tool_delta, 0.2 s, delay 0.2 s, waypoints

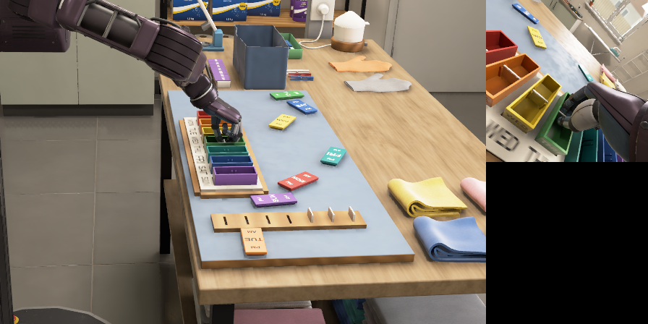R -3 719 1716, 0 100 0, 99 0 16, 2, tips 12 32 105, 20 46 105, 5 46 105, -8 34 50, -18 34 45. Base. Camera 773, 2 41 91, 100 -5 0

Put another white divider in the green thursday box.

R500500501499500501508t500496500i500504500m500504500r500500502l500500500 B499500500
